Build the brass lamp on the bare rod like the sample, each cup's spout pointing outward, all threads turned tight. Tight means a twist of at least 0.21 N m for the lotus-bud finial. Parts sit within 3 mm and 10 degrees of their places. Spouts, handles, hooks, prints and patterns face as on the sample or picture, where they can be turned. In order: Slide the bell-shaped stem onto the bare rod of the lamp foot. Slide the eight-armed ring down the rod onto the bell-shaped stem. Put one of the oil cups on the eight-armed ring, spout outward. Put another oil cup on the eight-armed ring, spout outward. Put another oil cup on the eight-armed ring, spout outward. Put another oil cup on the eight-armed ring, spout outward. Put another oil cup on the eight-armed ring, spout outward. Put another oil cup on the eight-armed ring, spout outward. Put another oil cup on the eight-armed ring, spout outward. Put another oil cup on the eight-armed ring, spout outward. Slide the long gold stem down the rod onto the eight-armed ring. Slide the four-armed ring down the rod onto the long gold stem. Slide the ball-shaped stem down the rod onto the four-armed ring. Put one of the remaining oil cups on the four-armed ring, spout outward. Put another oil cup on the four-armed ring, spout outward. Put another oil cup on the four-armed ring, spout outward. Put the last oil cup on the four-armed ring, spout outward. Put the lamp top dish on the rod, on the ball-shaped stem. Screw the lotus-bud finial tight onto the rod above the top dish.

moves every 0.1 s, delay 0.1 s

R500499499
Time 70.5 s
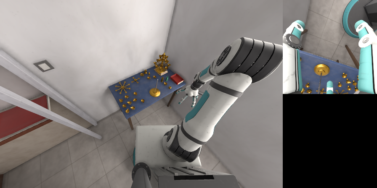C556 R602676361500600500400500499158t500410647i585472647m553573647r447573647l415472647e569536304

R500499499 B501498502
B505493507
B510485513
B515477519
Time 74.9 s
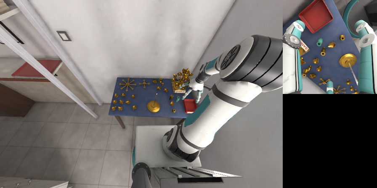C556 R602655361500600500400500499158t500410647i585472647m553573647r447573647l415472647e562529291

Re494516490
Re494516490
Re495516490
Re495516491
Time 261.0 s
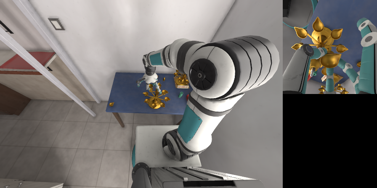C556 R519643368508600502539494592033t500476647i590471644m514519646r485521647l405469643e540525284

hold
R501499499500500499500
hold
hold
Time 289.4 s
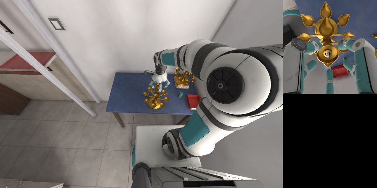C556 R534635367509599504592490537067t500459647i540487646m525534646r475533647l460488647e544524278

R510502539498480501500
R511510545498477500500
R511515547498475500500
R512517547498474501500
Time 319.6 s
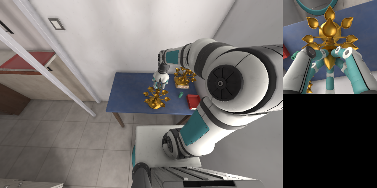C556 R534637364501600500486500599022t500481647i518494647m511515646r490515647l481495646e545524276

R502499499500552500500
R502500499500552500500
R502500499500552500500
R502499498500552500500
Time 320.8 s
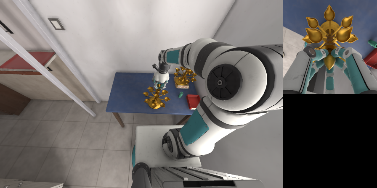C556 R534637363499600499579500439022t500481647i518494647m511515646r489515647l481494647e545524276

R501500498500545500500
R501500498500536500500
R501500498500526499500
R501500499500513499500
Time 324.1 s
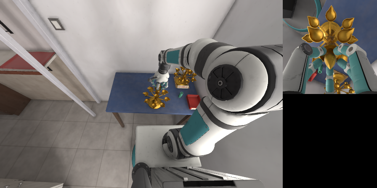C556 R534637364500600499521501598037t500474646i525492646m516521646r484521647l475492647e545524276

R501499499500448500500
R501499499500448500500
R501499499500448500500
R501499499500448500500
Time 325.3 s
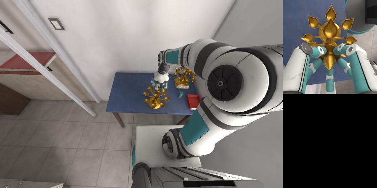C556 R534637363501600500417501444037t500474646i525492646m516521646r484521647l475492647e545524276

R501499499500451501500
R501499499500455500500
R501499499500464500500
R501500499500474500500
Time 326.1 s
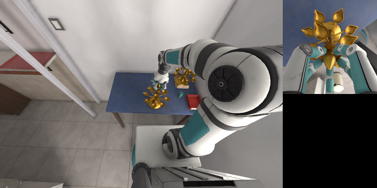C556 R534637363500600501490501400037t500474646i525492646m516521646r484521647l475492647e545524276

Rt500502500i498500500m499499500r502497500l503501500
Rt500504500i495501500m497497500r504495500l505501500
Rt500504500l505501500
Rt500504500i495502500m497497500r504495499l505502500
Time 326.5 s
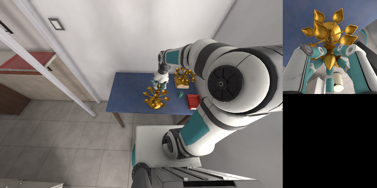C556 R534637363500600500490500400031t500476646i522493647m514519646r487518647l478493647e545524276

Rt500504500i495502500m498496500r504495499l505502500
Rt500504500i495502500m498496500r501499499l503501499
Rt500499500i499500500m498496500l500500499
Rt500502499i497501498m499498499r503496498l504502498
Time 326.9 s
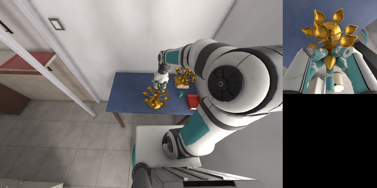C556 R534637363500600500490500400025t500479647i519494647m512516647r488517647l480493647e545524276

Rt500505498i492502496m496495497r506491496l510503496
Rt500507497i491503495m495494496r507490495l512504495
R501499499500503500500i491503495m495494496
R502499499500513500500i490503495m495493496
R502499499500525500500t500506497
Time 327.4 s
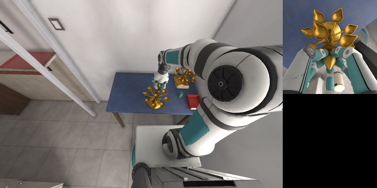C556 R534637363501600500482500402023t500480646i518494647m511515646r489515647l481494647e545524276

R502499499500536500500t500507497i490504495m494493495r506490494l512503494
R502499499500544500500t500507496i489504494m493492494r507489493l513503493
R502499499500548500500t500508496i488505494m493491494r508488493l514503493
R502499499500551500500
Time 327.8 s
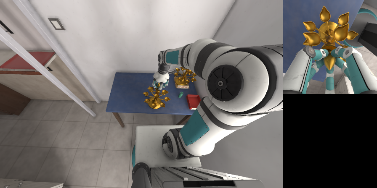C556 R534638363501600500427500431022t500481646i518494646m511515646r489515647l481494647e545524276

R502499499500552500500
R502499499500552500500
R502499499500552500500
R502499499500552500500
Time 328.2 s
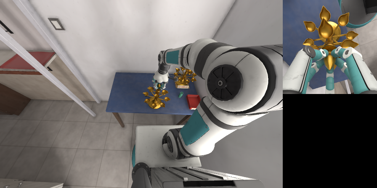C556 R534638363500600500400500503022t500481646i518494647m511515646r489516647l482494647e545524276

R502499499500552500500
R502499499500552500500
R502499498500551500500
R502499498500551500500
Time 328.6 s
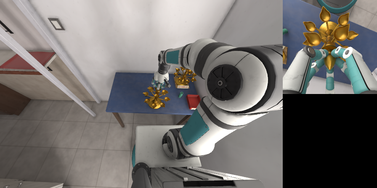C556 R534638363500600500432500573022t500481646i518494647m512515646r489516647l482495647e545524276

R502499498500552500500i488504493m492491494r507487493
R502499498500552500500
R502499498500552500500
R502499498500552500500
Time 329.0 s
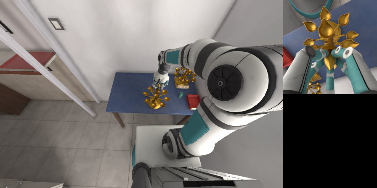C556 R534638363500600500504500600022t500481646i518494647m512516646r490516647l482495647e545524276

R502499498500552500500
R502499498500552500500
R502499498500552500500
R501499498500552501500
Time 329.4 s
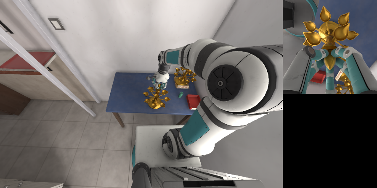C556 R534638363500600500574500568022t500481646i518494647m512515646r490515647l482494647e545524276

R501499498500552501500
R501499498500552500500
R501499498500551500500
R501499498500551500500
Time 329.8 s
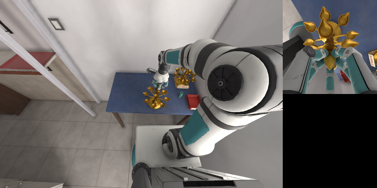C556 R534638363500600500600500496022t500481646i518494647m512515646r490515647l482494647e545524276

R501499498500552500500i488505494m491492494l513502494
R501499499500551500500
R501499499500549500500
R501499499500545500500
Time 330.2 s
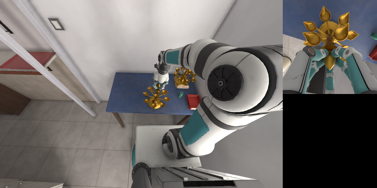C556 R534638363500600500569500427022t500481646i518494647m511515646r489515647l482494647e545524276

R501499499500536500500
R501499499500526500500
R501499499501513500500
hold
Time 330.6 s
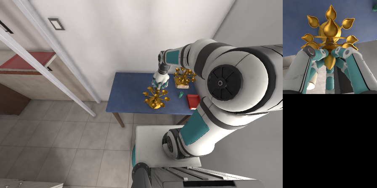C556 R534638363500600500535500406022t500481646i518494647m511516646r489515647l482494647e545524276

R501499499500500500500
hold
Rt500505497i492503496m495494496r505492495l509502496
Rt500501499i498501499m499499499r501498499l502500499
Rt500499500i501500500m500501500r500501500l499500500
Rm500501500
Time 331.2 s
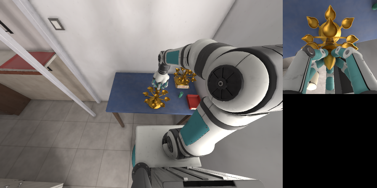C556 R534638363500600500535500406026t500479646i520494647m512517646r488517647l480494647e545524276

Rt500499500i501500500m500501500r500501500
Rm501501500r499501500l499499500
Rt500496500i504499500m502503500r498503500l496498500
Rt500495500i505498499m503504500r496505499l494498499
Rr497504499l496499499
Rt500499500
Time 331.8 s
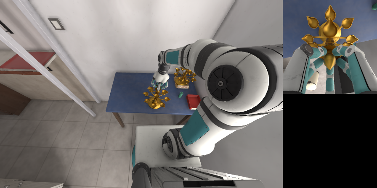C556 R534638363500600500535500406035t500474646i524492646m514520646r485520647l476492647e545524276

R501499499500497500500
R501499499500486500500
R501499499500474500500
R501499499499462500500
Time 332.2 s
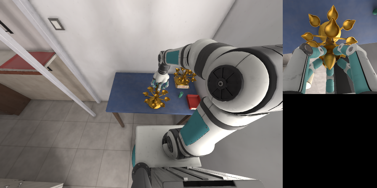C556 R534638363500600500554500416036t500474646i525492646m515521647r485521646l475492646e545524276

R501499499499454500500
R501499500500451500500
R501499499500450500500
R501499499500449500500
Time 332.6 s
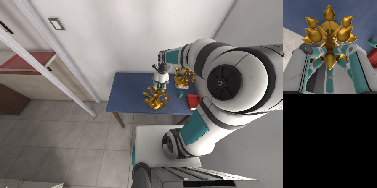C556 R534638363501600500596499473036t500474646i525492646m515521647r485521646l475492646e545524276

R502499499500449500500
R502499499500449500500
R501499499500449500500
R501500499500449500500
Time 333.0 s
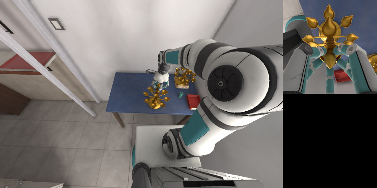C556 R534637363501600500588499548036t500474646i525492646m515521647r485521646l475492646e545524276

R501500499500449500500
R501499499499449500500
R501499499499450500500
R501499500500450501500
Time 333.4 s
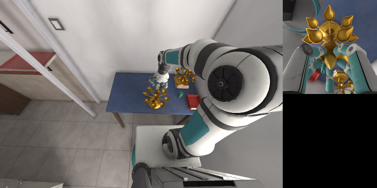C556 R534638363501600500529500596036t500474646i525492646m515521647r485521646l475492646e545524276

R501499500500449501500
R501499499500449500500
R501500499500449500500
R501500499500449500500
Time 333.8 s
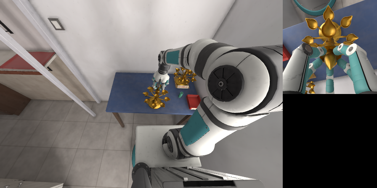C556 R534638363500600500453500588036t500474646i525492646m515521647r485521646l475492646e545524276

R501499499500449500500
R501499499500449500500
R501499499500449500500
R501499499500450500500
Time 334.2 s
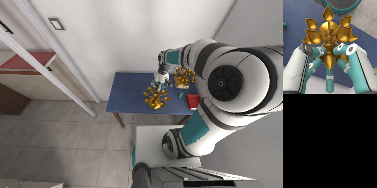C556 R534638363500600500405500530036t500474646i525492646m515521647r485521646l475492646e545524276

R501499499500450500500
R501499500500454500500
R501500500500463500500
R501500499500474501500
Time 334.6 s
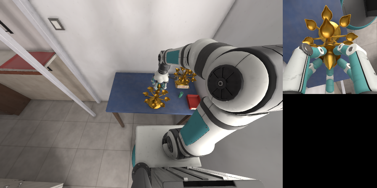C556 R534638363500600500407500464036t500474646i525492646m515521647r485521646l475492646e545524276

R501499499500488501500
R502499499501497500500
hold
R501499499
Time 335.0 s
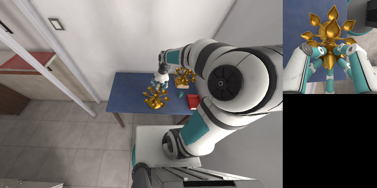C556 R534638363499600500411500454036t500474646i525492646m515521647r485521646l475492646e545524276

Rt500502500i498501500m499498500r501498500l502501500
Rt500505500i496501500m497496500r503496500l504502500
Rl504502500
Rt500505500i496501500m497496500r503496500l505501500
Rt500505500i496502500m497496500r503496500l505501500
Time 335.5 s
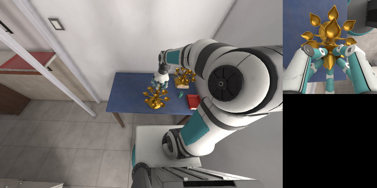C556 R534638363500600500411500454028t500479646i521493646m513518647r487518647l479493647e545524276

Rt500503500i496502500m497496500r503496500l505501500
Rt500499500i496502501m500499500r500500499l501500500
Rt500503499i499500500m498497499r502497499l503501499
Rt500509496i492503495m494491494r507491494l510503494
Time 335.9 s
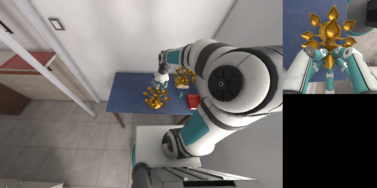C556 R534637363500600500411500454025t500480647i518494648m512516648r487517647l480494647e545524276

Rt500514493i485505490m489485490r511485490l518506490
R501500499500504500500t500516491i482506488m487483487r513482487l521507487
R501499499500515500500t500514493i484505491m488485490r511484490l518506490
R501499498500528500500t500510495i488503494m491488493r509488493l514504493
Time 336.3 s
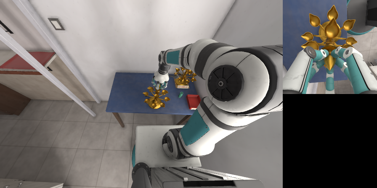C556 R534638363500600500407500463022t500482646i517495646m511515647r489516646l482495646e545524276

R501499498500539500500
R501499498500546500500t500511495i487504493m490488492r509487492l515504492
R501499498500550500500t500513493i485505491m488486490r510485490l517504490
R501499498500551501500t500514492i483506489m486484488r512483488l520505488
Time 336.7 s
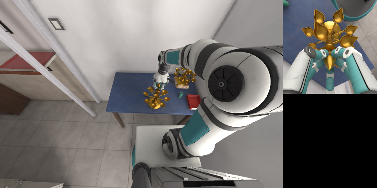C556 R534638363500600501404500529022t500482647i517494646m511515647r489516647l482495647e545523275

R500499498500551501500r512482488
R500499499500551500500t500514492
R500499499500551500500
R500499499500551500500
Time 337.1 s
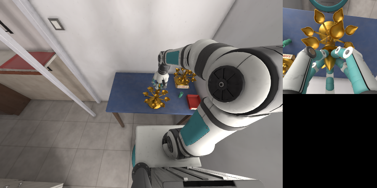C556 R534638363500600501452499588022t500482646i517495646m511515647r489516646l482495646e545523275

R500499499500551500500
R501499499500551500500
R501499499500551501500
R501499499500550501500
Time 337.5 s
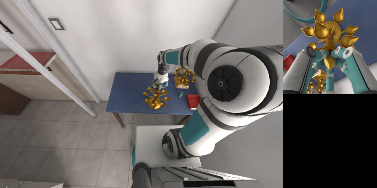C556 R534638363501600500527499596022t500482646i517495646m511515647r489516646l482495646e545524276

R501499499500543500500t500513493i485505491m487486489r511484490l518504490
R500499499500535500500t500510495i489504494m488490492r508487493l514502493
R500499499500529500500r507487493
R501499499500527500500t500511494i487505492m487488490r508485491l517502491
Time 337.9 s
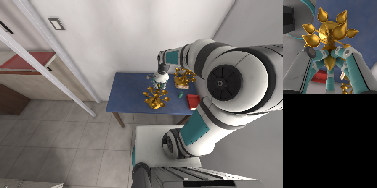C556 R533638363501600500574499567022t500482646i517494646m512515647r489517647l482495646e544524276

R501499499500527500500t500513493i485506491m485486489r510483490l519502490
R501499499500527500500t500514492i483507489m484485487r511482488l521503488
R501499499501527500500l521502489
R501499499501527500500m483486488r509482489
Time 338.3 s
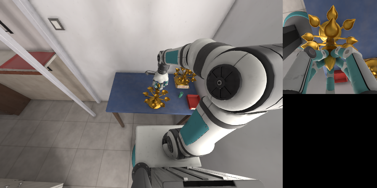C556 R534638363501600500595499532021t500482646i517494646m512514647r490517646l482495646e545524276

R501499499500527501500
R501499499500527501500
R501499499500527500500
R501499499500527500500i484509490m482487488r508481489l521500489
